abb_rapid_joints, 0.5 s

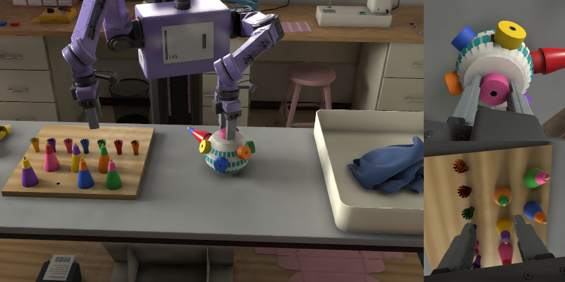R joints 153 5 -21 90 33 -77 99, 510 -388 191, 0 9 -100, 97 -23 -2, 55. L joints 106 1 71 51 81 104 110, 600 -2 133, 0 0 -100, -99 -10 0, 40. Torso joints 627. Base. Camera 1866 -439 940, -81 25 -53, 29 96 0
T_ROB_R: MoveAbsJ [153.0,5.1,-21.5,90.3,32.9,-77.0,98.7], vmax, fine, tool0;
T_ROB_R: g_MoveTo 55.3;
T_ROB_L: MoveAbsJ [105.9,1.0,71.0,51.4,81.3,104.0,110.1], vmax, fine, tool0;
T_ROB_L: g_MoveTo 40.2;
Set_torso [626.7];
Set_base [0.0,0.0,0.0];

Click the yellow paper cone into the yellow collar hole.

T_ROB_R: MoveAbsJ [145.1,-0.9,-25.7,93.9,20.9,-60.7,89.6], vmax, fine, tool0;
T_ROB_L: MoveAbsJ [106.1,1.0,70.7,51.5,81.8,103.7,93.5], vmax, fine, tool0;
T_ROB_L: g_MoveTo 32.3;
Set_base [0.1,0.0,0.0];
